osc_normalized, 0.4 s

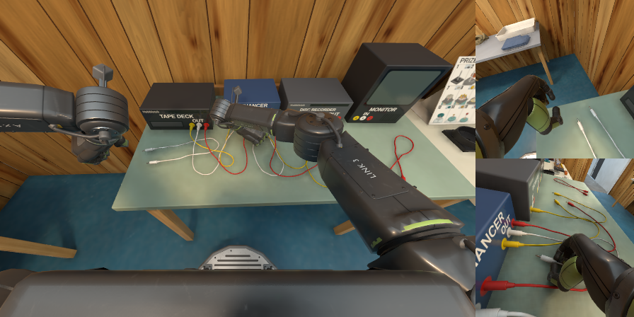R 581 -75 816, 39 -12 -91, -31 -95 0, 0, tips 18 35 106, 18 58 107, 7 44 74, -10 40 66, -21 39 59. L 385 340 979, 39 7 -92, 19 -98 0, 7, tips 17 -31 106, 18 -63 108, 6 -44 74, -10 -40 66, -22 -39 60. Base. Head 0 54. Camera 95 3 1327, 59 0 -81, 0 -100 0

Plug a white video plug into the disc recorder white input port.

[0.000, 0.000, 0.000, 0.000, 0.000, 0.000, 0.98, -0.001, -0.023, 0.004, 0.010, -0.028, 0.001, 0.000, 0.000, 0.000, 0.000, 0.000, 0.000, 0.000, 0.000, 0.000, 0.000, 0.000, 0.000, 0.000, 0.000, 0.000, 0.86, 0.000, 0.000, 0.000, 0.000, 0.000, 0.000, 0.000, 0.000, 0.000, 0.000, 0.000, 0.000, 0.000, 0.000, 0.000, 0.000, 0.000, 0.000, 0.000, 0.000]
